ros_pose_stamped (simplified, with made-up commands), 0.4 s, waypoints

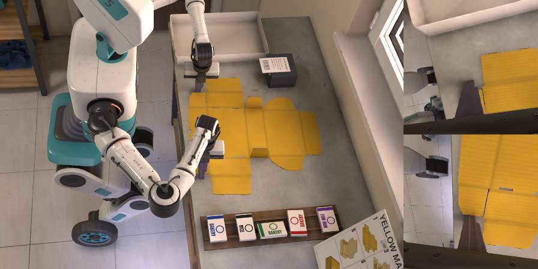R 369 -263 14, 0 -14 -99, 100 -3 0, 0. L 378 123 14, 1 14 -99, 100 -1 0, 0. Base. Camera 204 -1147 1613, 9 55 -83, 100 -5 7
right_pose: {position: {x: 0.3688, y: -0.2626, z: 0.0136}, orientation: {x: 0.716, y: 0.695, z: -0.049, w: 0.050}}
right_gripper: {position: 0.0000}
left_pose: {position: {x: 0.3776, y: 0.1228, z: 0.0136}, orientation: {x: -0.710, y: -0.700, z: -0.052, w: 0.048}}
left_gripper: {position: 0.0000}
base: {forward: 0.0000, left: 0.0000, turn_left: 0.000}

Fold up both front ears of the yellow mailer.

right_pose: {position: {x: 0.3692, y: -0.2524, z: 0.0238}, orientation: {x: 0.714, y: 0.697, z: -0.042, w: 0.043}}
left_pose: {position: {x: 0.3768, y: 0.1120, z: 0.0237}, orientation: {x: -0.712, y: -0.699, z: -0.044, w: 0.041}}
